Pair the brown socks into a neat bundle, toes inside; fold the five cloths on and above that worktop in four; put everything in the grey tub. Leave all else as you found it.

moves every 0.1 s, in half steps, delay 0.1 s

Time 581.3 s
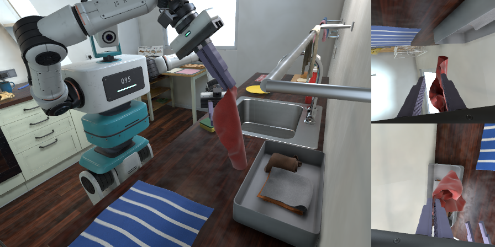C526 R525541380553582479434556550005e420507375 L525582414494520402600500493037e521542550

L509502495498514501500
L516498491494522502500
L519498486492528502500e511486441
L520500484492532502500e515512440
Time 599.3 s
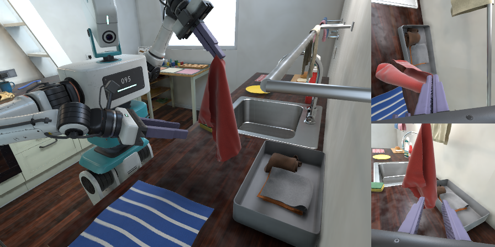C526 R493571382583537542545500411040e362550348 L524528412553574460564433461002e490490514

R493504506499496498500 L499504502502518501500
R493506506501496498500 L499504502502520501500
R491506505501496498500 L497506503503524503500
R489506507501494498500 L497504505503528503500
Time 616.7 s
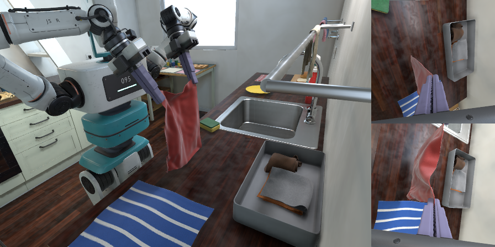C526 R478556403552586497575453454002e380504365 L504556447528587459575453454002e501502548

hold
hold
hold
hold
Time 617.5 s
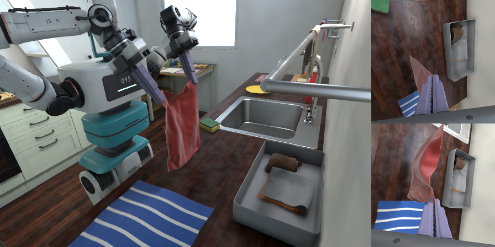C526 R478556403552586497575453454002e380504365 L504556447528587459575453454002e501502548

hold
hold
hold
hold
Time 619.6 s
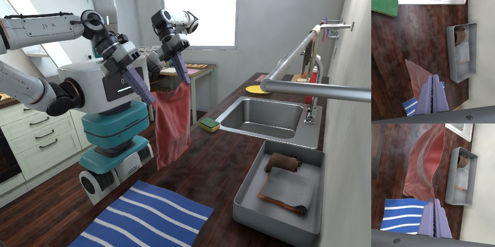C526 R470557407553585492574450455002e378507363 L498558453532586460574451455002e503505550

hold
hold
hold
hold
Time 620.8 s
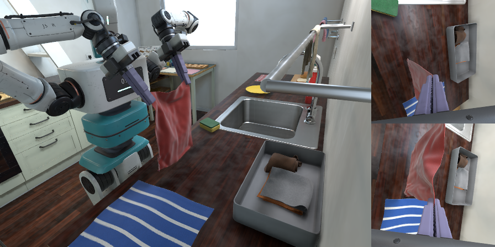C526 R470558407552585492574450455002e378507363 L498558453532586460574451455002e503505550

hold
hold
R500510500 L500506500
R499520498 L500514500
R499528498 L502522499
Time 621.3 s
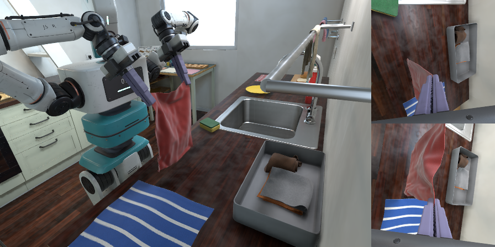C526 R470559407552585492574450455002e378507363 L498559453533586460574451455002e503505550

R501532498 L502528499
R505536496 L506532498
R509536493 L511530495
R517536487 L518532489
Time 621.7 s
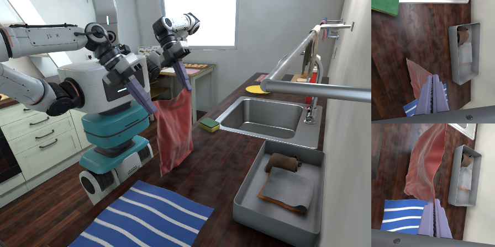C526 R471566406552585492574450455002e379509361 L499565453532586460574451455002e505507549

R528532482e517506495 L527532484
R532528481e520504497 L532528481498500499500
R534522480499500498500e519506495 L534524480
R533520478497500497500 L533520478497500497500
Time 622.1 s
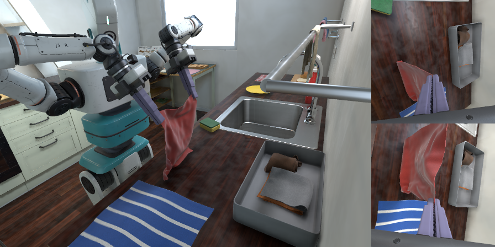C526 R477573402552585492574450455002e383511359 L505572449533585459574450455002e508510547

R533520478497500497500 L533518478
R533518478497500497500 L533518478499500496500
R533520478499500496500 L534520480499498496500e508504485
R532522481499500496500 L532524481497498497500e507504488
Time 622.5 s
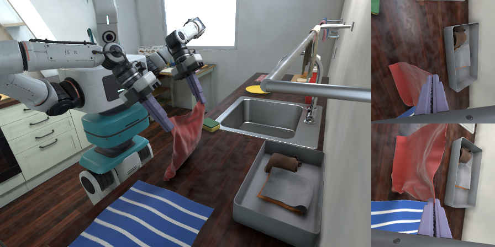C526 R484578397554584491573448455002e388513358 L512576444535584459573448455002e511512544

R530524481 L530526481
R530528481497500497500 L530526481498500499500
R528528482 L528528482
R526528482 L526530482499500496500
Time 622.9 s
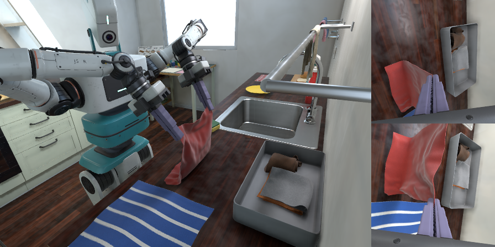C526 R491584393556582490572446456002e393515357 L519582440536583458572446456002e513514541

R526530482499500498500e520508499 L527532484
R527532484499500496500e518508499 L527532484498500499500
R527532484499500496500 L527532484498500499500
R527532484497500497500 L526534482497500497500
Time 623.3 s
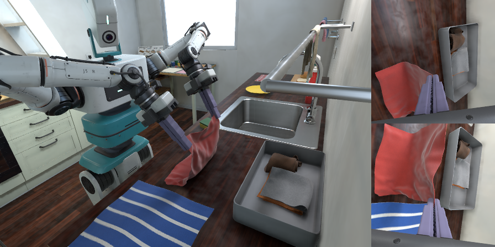C526 R497591389557582489571445456002e397518357 L525589436537582457571445457002e516517537

R528534482 L528536482
R528536482 L529536484
R528536482499500496500 L527538484497500497500e509514481
R523534485 L523536485
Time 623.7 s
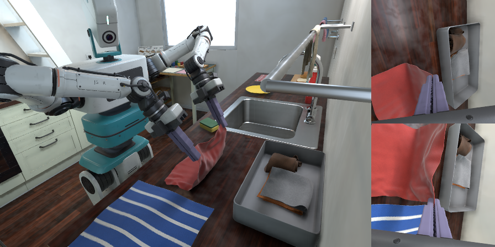C526 R504598386558581488570444457002e403521356 L532597433539581456570443457002e519521534

R514530490497500497500 L514530490
R499522502 L498524501
R481516514501500502500 L483520513501500502500
R466514520504500505500 L468516521503500503500
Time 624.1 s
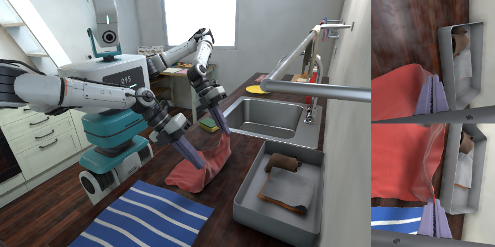C526 R505604385559580488569442458002e406525355 L533604431539580455570442457002e521524531

R461514523504500505500e484496496 L459516526504498505500
R461512523503500503500e487494499 L459514524
R461512523501500504500 L463514523503500503500
R463514523501500504500 L465516522
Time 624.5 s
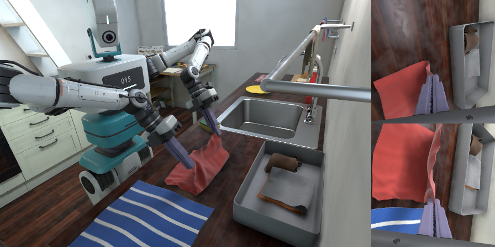C526 R497607390557582489571445456002e403525354 L525607437537582457571445457002e521525533

R467516522503500503500 L465520522501500504500
R468520521503500503500 L467522522501500504500e500502500
R468522519501498504500 L468524519504500505500
R472524518501498504500 L473524516
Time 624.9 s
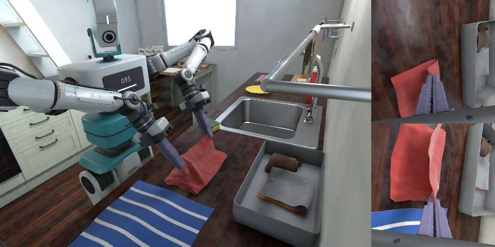C526 R489611394555583491572447455002e401526354 L517612441535584458573448456002e521526533

R475526515503500503500 L475526515503500503500
R480522512 L482522511
R486516508501500502500 L486516508501500502500
R493510504 L493508506
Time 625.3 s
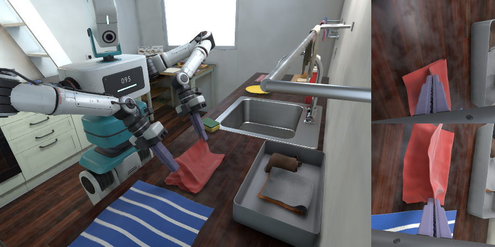C526 R484616397553584492573449455002e401528353 L512617444533585459574450455002e522528532

L499502502
hold
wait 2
R498504501 L498504501
R496508501499502502500 L496508501
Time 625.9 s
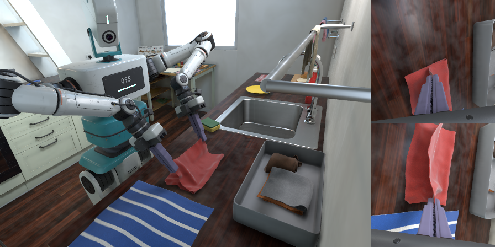C526 R483617398553585492574450455002e402529352 L511617445533585459574450455002e522528532

R492512500497502503500 L493512504
R490516503495502504500 L489516505
R490518503495504504500 L487518506
R490518501495504504500 L489518505
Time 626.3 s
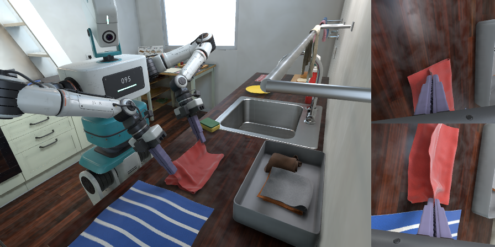C526 R482620398551585489574450455002e404530353 L510620445533585459574450455002e523530531

R490518501495502504500 L491518505
R490518503494502502500e521500509 L491518505e503506489
R490518503494504502500 L491520505
R490518503497504503500 L491518505
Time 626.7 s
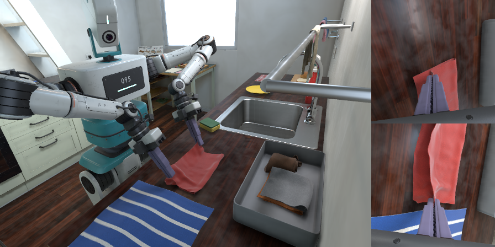C526 R480624398549586485574450455002e409530354 L508624446533585460574450455002e524532529

R490520503497502503500 L491518507
R490518503497502503500 L491518505
R492514502 L493516504
R496510501498500501500 L497510503
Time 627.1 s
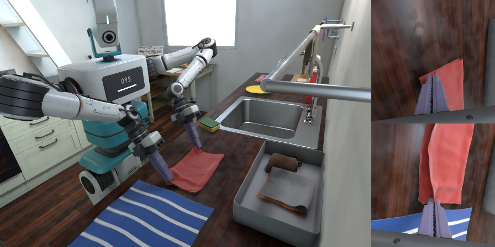C526 R478628399547586481574450455002e413532355 L506628448533585459574450455002e525535527

R498504501498500501500 L498506501
hold
R500500500
hold
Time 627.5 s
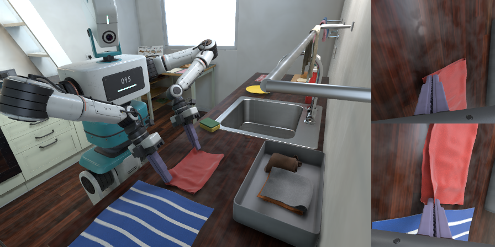C526 R477629399546586480574450455002e415533356 L505630448533585459574450455002e525537526

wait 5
R500500500500500500516 L502498501500500500516
hold
L500500500
hold
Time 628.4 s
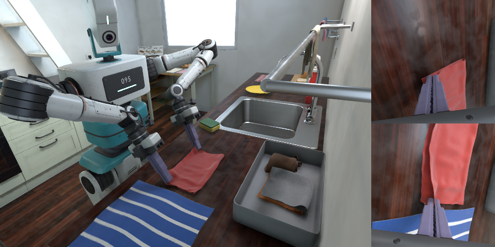C526 R477629399546586480574450455002e415533356 L505629448533585459574450455002e525536527

hold
hold
R498496501 L498498501
R497492503 L495494504
R493486504 L491486507501500502500
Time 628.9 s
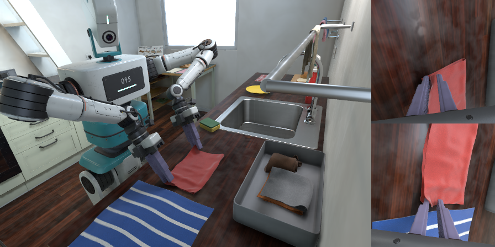C526 R477629399546586480574450455018e414533356 L505629448533585460574450455018e525537527

R489480505502498499500 L490478509
R487476504 L489476507502500501500
R489476505501498498500 L493474504502500501500e490472503
R492476502503498497500 L496476499503498503500
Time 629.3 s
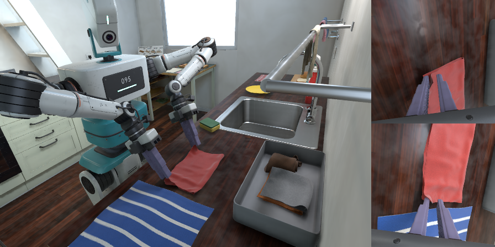C526 R475625400547586481574450455018e411530355 L503625450532586460574451454018e524534528

R492476500505498496500 L497476497505498505500
R491476498505496496500 L498474492507498504500
R491478496508496498500 L499474488505498505500
R495482495505496496500 L501480487505500503500
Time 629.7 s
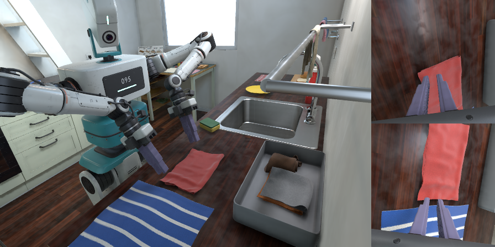C526 R473619400549586485574450455018e404529353 L502619449530588464576455454018e522527528

R497486497503498497500 L501484487505500503500
R499492496502498499500 L500490492
hold
hold
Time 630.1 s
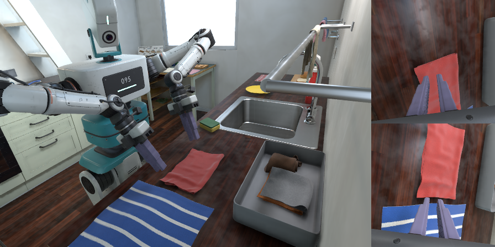C526 R472616399551585489574450455018e396528352 L502616446528590467578458453018e521524526

hold
hold
R501498496506502498500 L503500489502504501500
R502496491512504497504 L505500474504508501504
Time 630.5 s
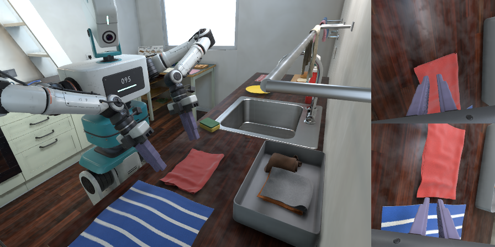C526 R472616399551585489574450455018e396528351 L502616446528590467577458452018e521524526

R503494487517506493500 L507500459509514502500
R503494482521506492506e433540483 L507500450511518503506
R503494481525506493500e428544489 L505500443512520505500
R503494481527508493503e428540493 L503500437512522505509
